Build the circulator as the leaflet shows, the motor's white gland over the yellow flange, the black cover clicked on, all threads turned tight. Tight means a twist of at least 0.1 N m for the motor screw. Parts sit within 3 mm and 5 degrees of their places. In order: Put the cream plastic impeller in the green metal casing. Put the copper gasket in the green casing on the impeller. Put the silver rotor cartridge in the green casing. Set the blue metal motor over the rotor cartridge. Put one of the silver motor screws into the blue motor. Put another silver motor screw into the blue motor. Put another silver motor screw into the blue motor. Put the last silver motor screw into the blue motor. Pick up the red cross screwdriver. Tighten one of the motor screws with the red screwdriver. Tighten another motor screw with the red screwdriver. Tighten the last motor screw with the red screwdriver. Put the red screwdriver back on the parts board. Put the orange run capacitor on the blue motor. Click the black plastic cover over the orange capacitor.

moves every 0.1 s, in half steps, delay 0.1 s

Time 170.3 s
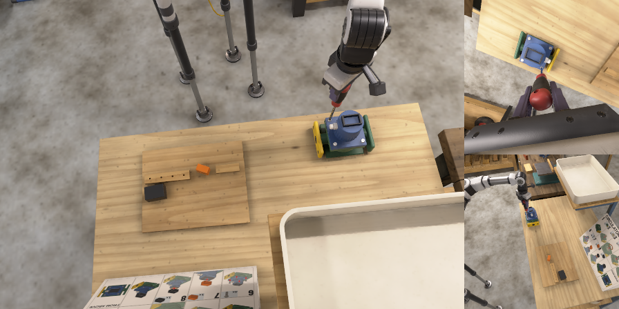C570 R547694358500600500422500438033e554646448

R500486500
R500486500
R503490503500490500500
R508494506500476500500
R516496512500454500500
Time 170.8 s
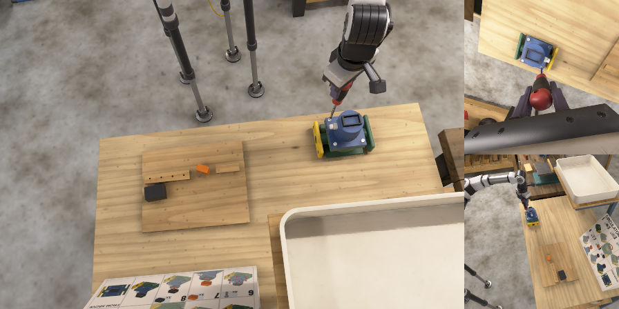C570 R547692359500600500424500435033e554644449

R521496515500436500500
R528496517500418500500
R534496515498406501500
R537496512498400501500
R540498507500398500500
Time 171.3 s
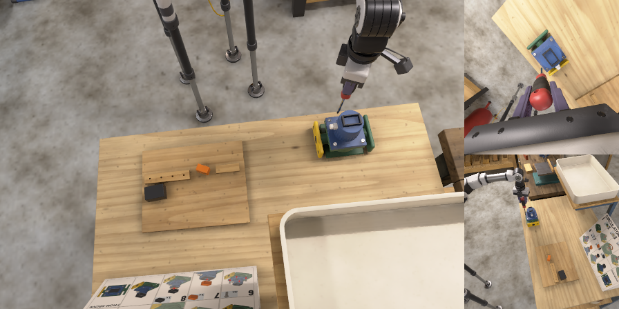C570 R554691362500600500480500402033e553641453

R540498501500398500500
R538500495500400500500
R534500490499410498500
R529500487499424498500
R520500490500444500500
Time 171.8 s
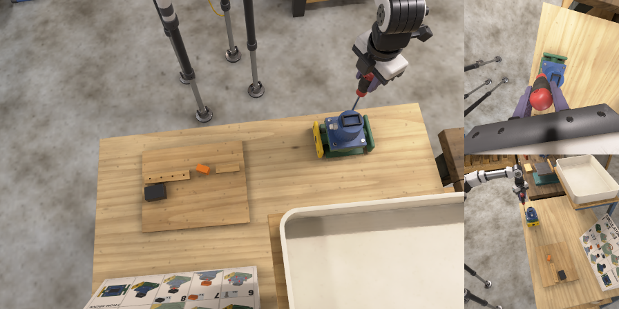C570 R563691361500600500561500420033e552637451

R513500494498462501500
R507500496500482500500
R502498499500494500500
hold
R500500500
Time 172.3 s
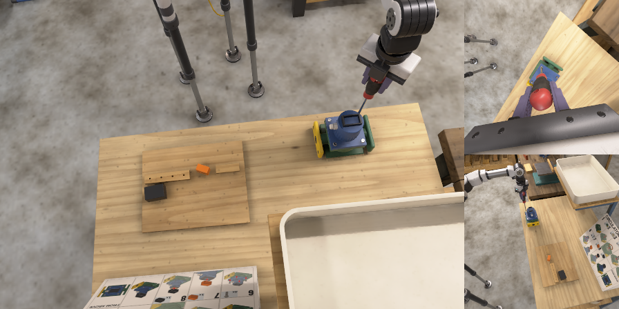C570 R566691360500600500578500437033e551637450

hold
hold
hold
R498502501
R498506499
R498510499
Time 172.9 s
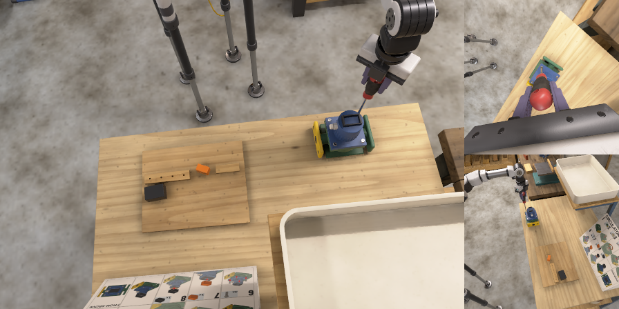C570 R566691360500600500577500437033e552637450

R498512499
R498510501
R500508500
hold
hold
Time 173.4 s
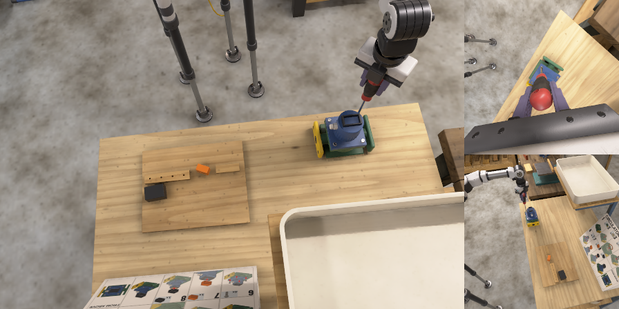C570 R565693360500600500577500437033e552638450

hold
R500504500500550500500
R500504500502598499500
R500506500502624499500
R500506500500628500500
R501506502500630500500
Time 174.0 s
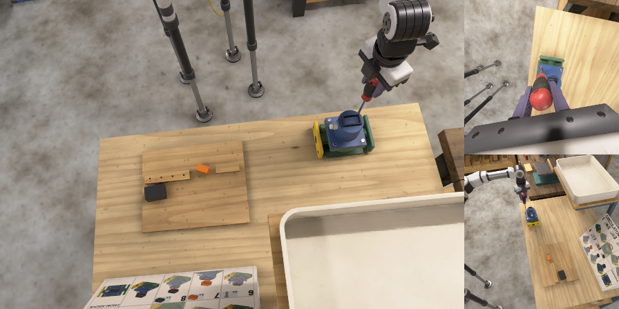C570 R565693360501600500523500403033e553641450

R502506499501628502500
R502504499500628500500
R500504500500628500500
R500504500500628500500
R501504498500628500500
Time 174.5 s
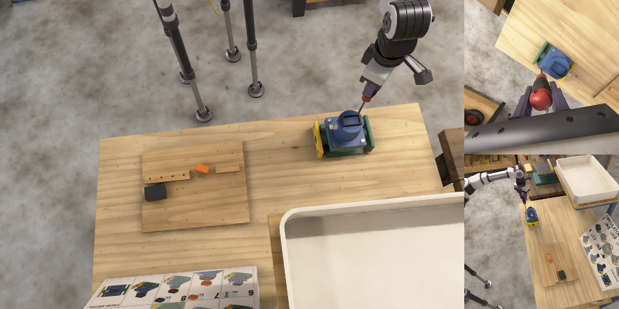C570 R565693360501600500422500437033e554645450

R501504498501628502500
R499504498501628502500
R499504498500628500500
R499504498500628500500
R499504498501628502500
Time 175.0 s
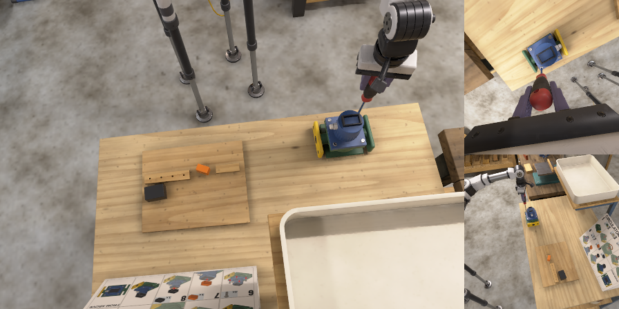C570 R566693360501600500409501542033e555648449

R499504498501628502500
R499504498501628502500
R498504499501628502500
R498504499501628502500
R498504499501628502500
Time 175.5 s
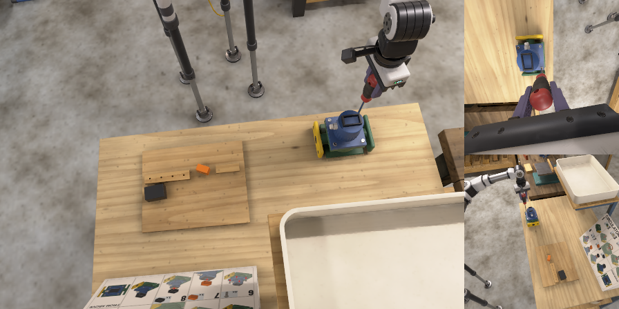C570 R566693360501600500498500600033e555651448

R498504501501628502500
R498504501501618502500
R498498501
R499492498501502502500
R500490500501438502500
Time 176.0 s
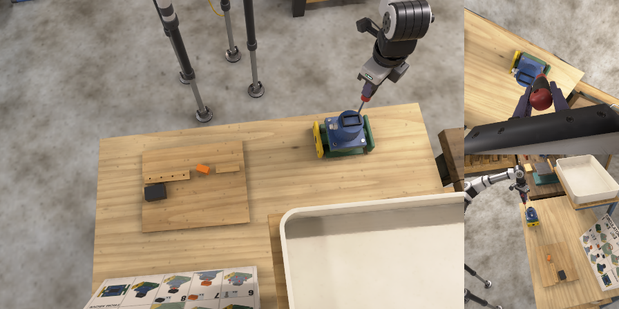C570 R566693360501600500573500568033e555652448

R498494501501398502500e499498496
R501498502500380500500
R502500499498378501500
R502500499498378501500
R501500502498376501500
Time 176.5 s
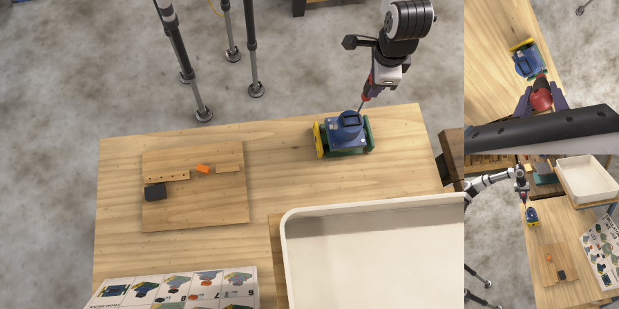C570 R566692360500600500491500600033e555650448

R501498502500376500500
R500498500500376500500
R500500500498376501500
R498500501498376501500
R499500502498376501500
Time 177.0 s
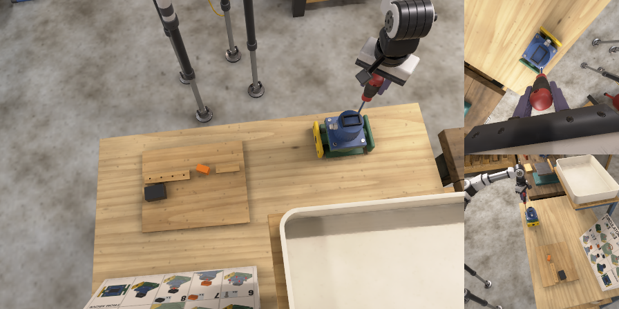C570 R566692360500600500408500538033e554647449

R500498500498376501500
R500500500500376500500
R500500500501376502500
R500498500498376501500
R500498500498376501500
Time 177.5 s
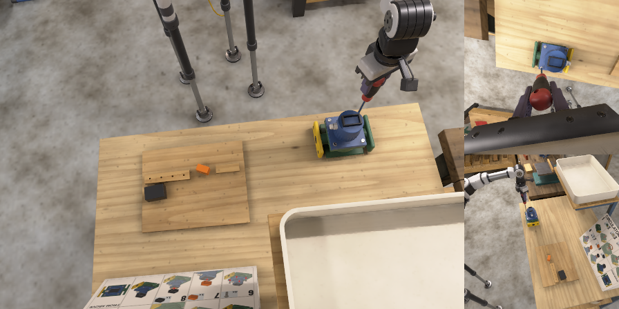C570 R566692360500600500423500436033e554643450

R498500501500376500500
R499500498500376500500e496488499
R499500498500376500500
R500498500498376501500
R500498500498376501500
